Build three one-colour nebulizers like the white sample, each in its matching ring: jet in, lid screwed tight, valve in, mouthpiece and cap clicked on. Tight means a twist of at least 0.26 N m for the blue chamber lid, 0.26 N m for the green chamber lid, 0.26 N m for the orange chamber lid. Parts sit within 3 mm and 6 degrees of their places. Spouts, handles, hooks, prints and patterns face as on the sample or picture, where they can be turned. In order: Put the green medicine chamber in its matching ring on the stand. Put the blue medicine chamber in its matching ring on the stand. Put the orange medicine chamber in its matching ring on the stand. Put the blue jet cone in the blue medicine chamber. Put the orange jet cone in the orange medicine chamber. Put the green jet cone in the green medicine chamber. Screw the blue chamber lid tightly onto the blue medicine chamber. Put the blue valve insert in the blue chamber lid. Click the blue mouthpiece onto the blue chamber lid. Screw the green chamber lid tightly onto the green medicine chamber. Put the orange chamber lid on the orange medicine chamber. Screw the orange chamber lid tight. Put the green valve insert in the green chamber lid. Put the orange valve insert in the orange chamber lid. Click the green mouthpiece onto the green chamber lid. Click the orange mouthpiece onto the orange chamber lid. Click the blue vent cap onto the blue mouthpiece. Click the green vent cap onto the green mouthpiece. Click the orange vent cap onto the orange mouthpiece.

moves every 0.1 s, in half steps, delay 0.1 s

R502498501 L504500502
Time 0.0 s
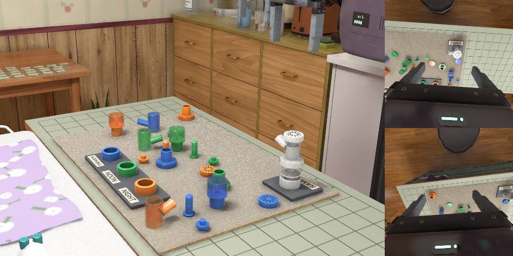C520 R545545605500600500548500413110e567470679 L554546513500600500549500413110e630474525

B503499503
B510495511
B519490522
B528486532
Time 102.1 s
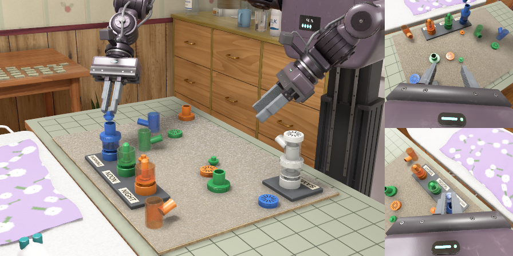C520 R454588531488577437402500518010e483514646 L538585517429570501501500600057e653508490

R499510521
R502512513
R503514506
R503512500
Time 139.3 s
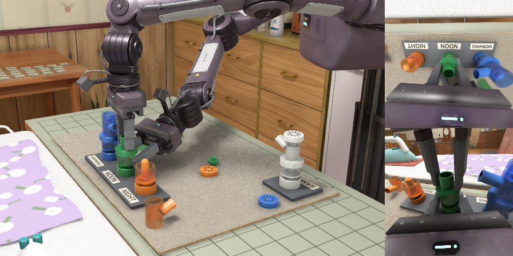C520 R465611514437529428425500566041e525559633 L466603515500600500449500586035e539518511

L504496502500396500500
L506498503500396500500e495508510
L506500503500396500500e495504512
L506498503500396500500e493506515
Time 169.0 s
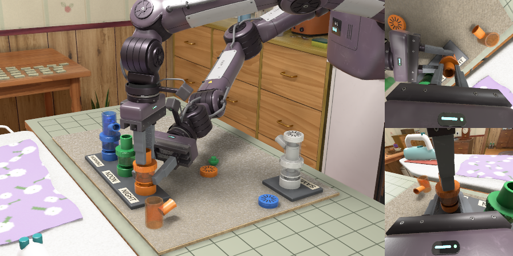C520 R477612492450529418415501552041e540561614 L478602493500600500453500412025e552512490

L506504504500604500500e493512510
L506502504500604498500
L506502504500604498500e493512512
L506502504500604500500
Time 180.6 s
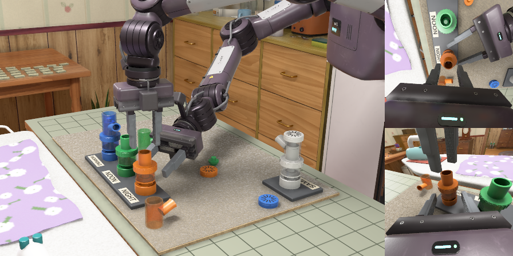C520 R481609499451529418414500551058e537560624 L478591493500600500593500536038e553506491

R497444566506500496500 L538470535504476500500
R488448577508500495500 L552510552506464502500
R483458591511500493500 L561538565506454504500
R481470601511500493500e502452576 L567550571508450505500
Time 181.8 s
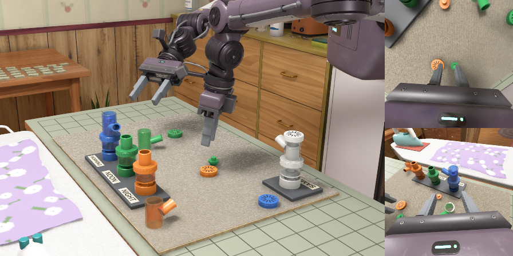C520 R470589560457553427414500551058e543535671 L512607530485599504528500596028e563516470

R478484609513500493500e522468534 L511518511502492502500
R480482607513500493500 Le496500506
R480482605513500493500
R481486601513500493500 L502498498
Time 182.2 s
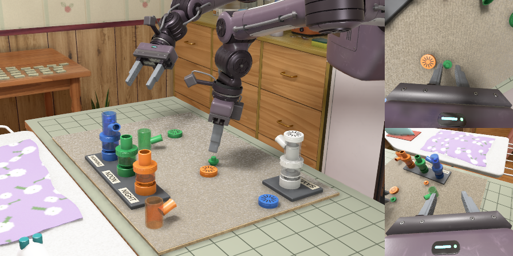C520 R465586584460562433414500551058e550528680 L515612534483598503519500598028e562518471

R483492593513500493500
R487494573508500495500
R490500551506500496500
R496504526
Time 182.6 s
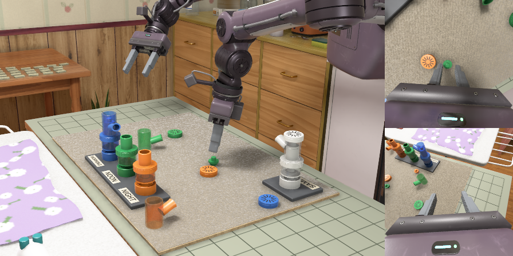C520 R461584605463569438414501552058e554524684 L515612534483598503519500598028e562518471

R501504508
R502502500502500500500
hold
R502498498
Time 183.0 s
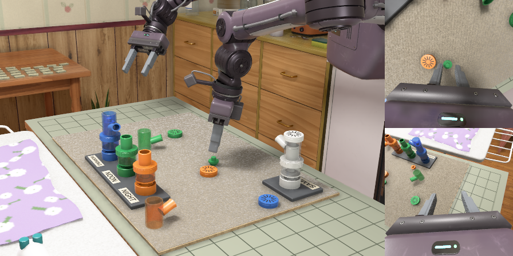C520 R460585609464570439414500551058e554524684 L515612533483598503519500598028e562518471

hold
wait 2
R504498496 L502500496
R502498494 L500500494
hold
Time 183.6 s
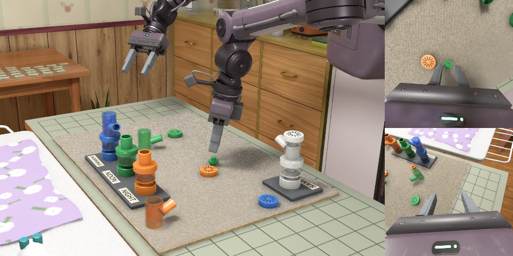C520 R460585608464571439414500551058e554524684 L515612533483598503519500598028e562518471

hold
hold
L502504500
L502512500
L504520498
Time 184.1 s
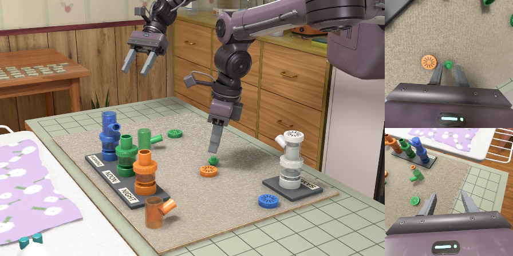C520 R460585608464571439414500551058e554524684 L515612533483598503519500598028e562518471

L504524498
L502522498
R504498498 L502514498
L504506498
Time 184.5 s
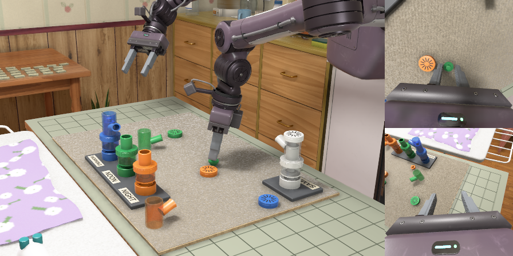C520 R460585608464571439414500551058e554524684 L515617533483598503519500598028e561521471

hold
hold
L502498498500500500481
hold
hold
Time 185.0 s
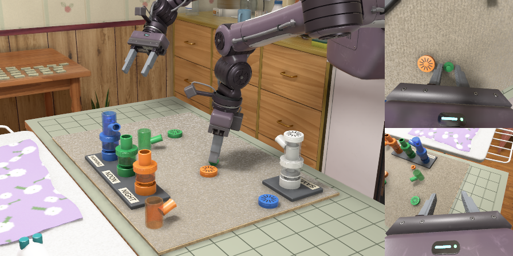C520 R460585608464571439414500551058e554524684 L515618533483598503519500598028e561521471

hold
hold
L502500500500500500497
hold
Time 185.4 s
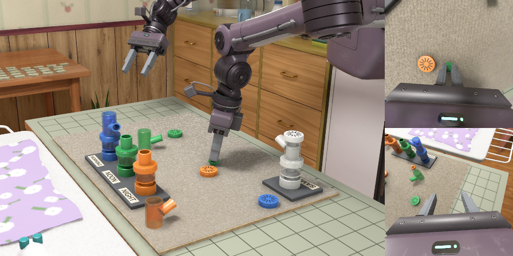C520 R460585608464571439414500551058e554524684 L515618533483598503519500598010e561521471

L502498498
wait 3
L502494498
L502488498
L496478498
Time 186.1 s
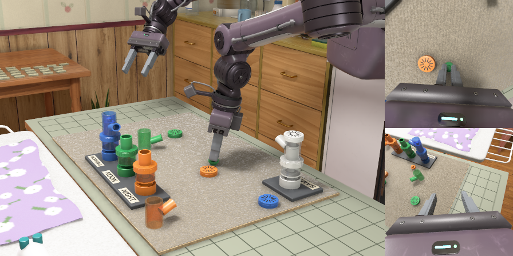C520 R460585608464571439414500551058e554524684 L515618533483599503519500598010e561521471

L488468493
L473458486
L455452483
L436450475
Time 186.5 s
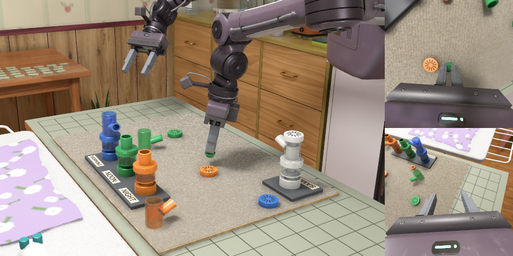C520 R460585608464571439414500551058e554524684 L512611532483598503519500598010e562518471

L422450470
L414452468
L412452466e477476542
L410450465
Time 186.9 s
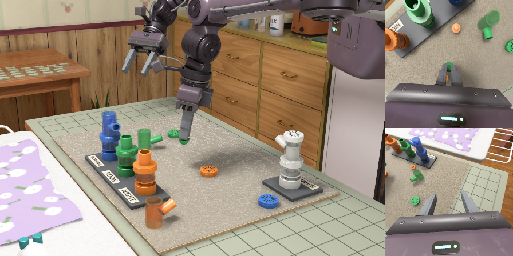C520 R460585608464571439414500551058e554524684 L495601526483599503519500598010e560514475

L412450466
L420460468
L428470471
L445482478
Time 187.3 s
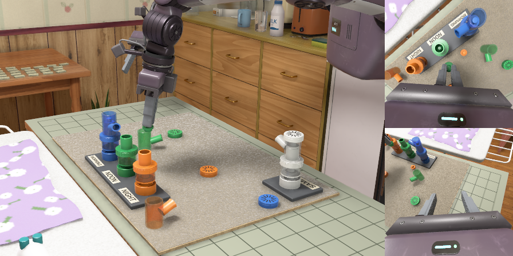C520 R460585608464571439414500551058e554524684 L475591519484599504519500598010e554510486

L463490483
L481498489
L494502494
hold
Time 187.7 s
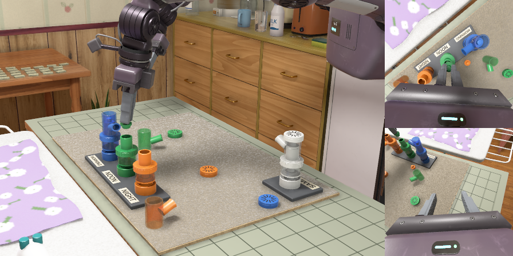C520 R460585608464571439414500551058e554524684 L466588515484599503519500598010e550511496

hold
hold
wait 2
L506500498
hold
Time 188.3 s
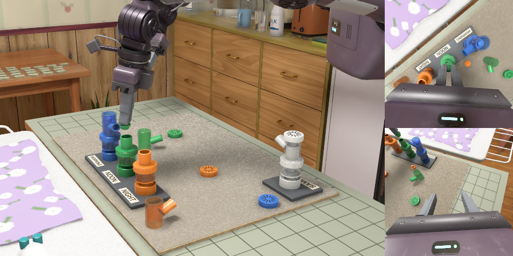C520 R460585608464571439414500551058e554524684 L465589515483599503519500598010e550511496

hold
L506504496
L506510496
L506514496
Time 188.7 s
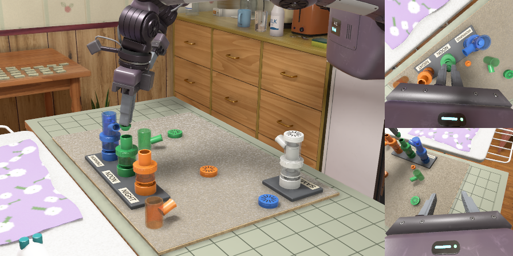C520 R460585608464571439414500551058e554524684 L466590515483599503519500598010e550511496

L506516496
L506518496
L506516498
L504512498
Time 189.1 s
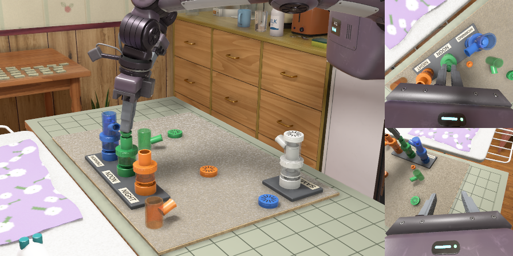C520 R460585608464571439414500551058e554524684 L466593514483599503519500598010e550513495

L504508498
hold
hold
L504500498500500500514
hold
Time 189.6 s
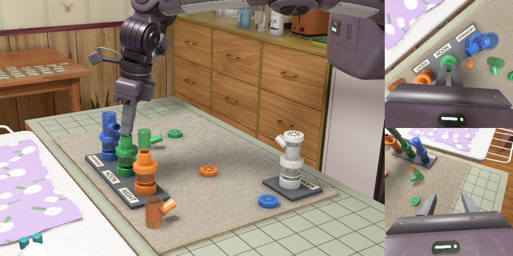C520 R460585608464571439414500551058e554524684 L466595515483599503519500598010e550514494

hold
hold
hold
hold
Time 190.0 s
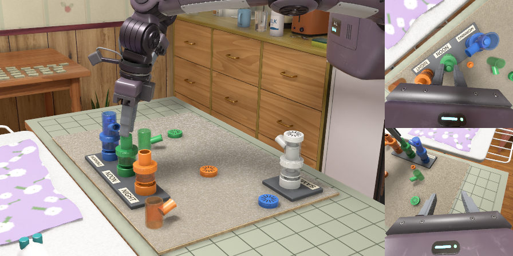C520 R460585608464571439414500551058e554524684 L466595515483599503519500598024e550514495

hold
L506492498
L506486498
L506480504500496500500
L509478515500492500504
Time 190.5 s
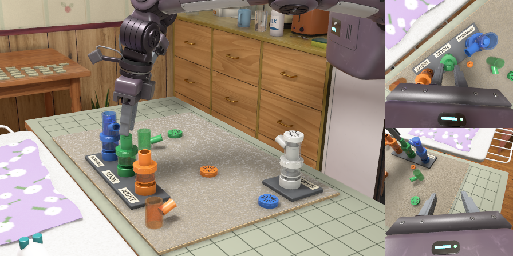C520 R460585608464571439414500551058e554524684 L466594515483599503519500598024e550513494

L516484527500486500500
L519498537500482500500
L520522550500476500500
L524546554500472500500
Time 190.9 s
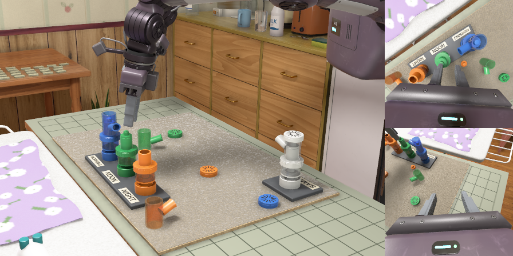C520 R460585608464571439414500551058e554524684 L468591520483599502509500600028e550512495

L522564550500474500500
L519572541500478500500
L516564531500484500500
L513548519500490502500
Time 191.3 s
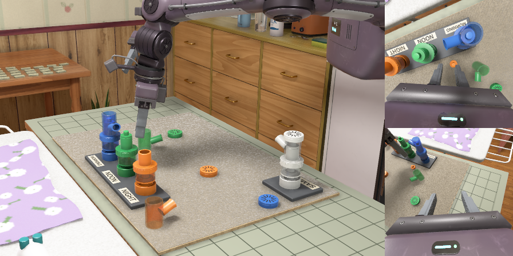C520 R460585608464571439414500551058e554524684 L472604532483599498490501599028e548519499

L507528509502494502500
L506514502502498500500
L504504498
hold
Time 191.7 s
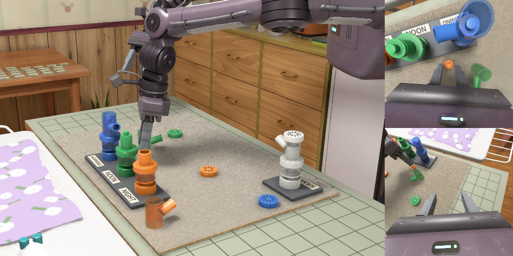C520 R460585608464571439414500551058e554524684 L473612535483598497484500599028e547523500

hold
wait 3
L502498498
hold
hold
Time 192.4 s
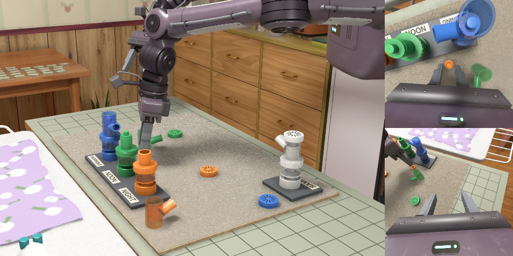C520 R460585608464571439414500551058e554524684 L473612535483599497485500599028e547524501

hold
L504506498
L504512498
L504520498
L504524498
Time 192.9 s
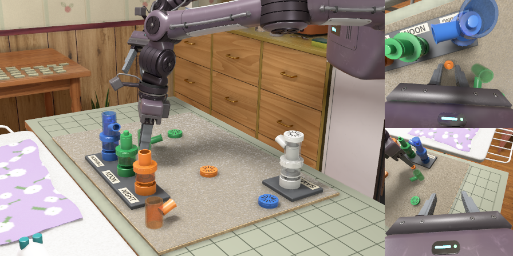C520 R460585608464571439414500551058e554524684 L473613535483599497485500599028e547524501

L504520498
L504514498
hold
hold
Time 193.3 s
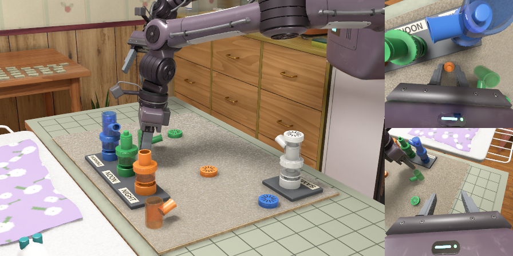C520 R460585608464571439414500551058e554524684 L473618535483599497485500599028e547527501

L504498500500500500481
hold
L504498498
hold
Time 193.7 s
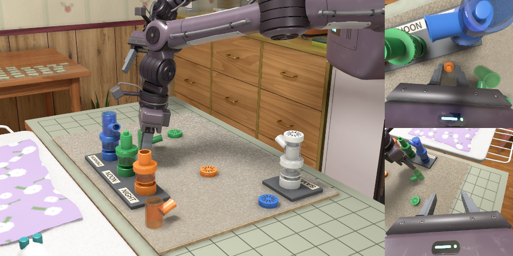C520 R460585608464571439414500551058e554524684 L473618535483599497485500599028e547527502

hold
hold
hold
L502498498
hold
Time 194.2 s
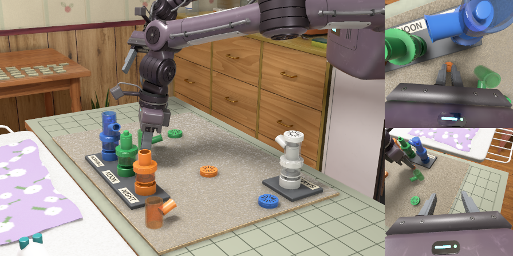C520 R460585608464571439414500551058e554524684 L473618535483599497485500599011e547527502

hold
hold
L504492498
L504484496
L505470492
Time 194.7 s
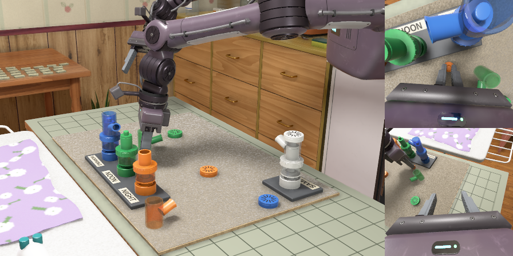C520 R460585608464571439414500551058e554524684 L473618535483599497485500599011e547527502

L505458486
L506442470
L509430455
L510428439e517454463
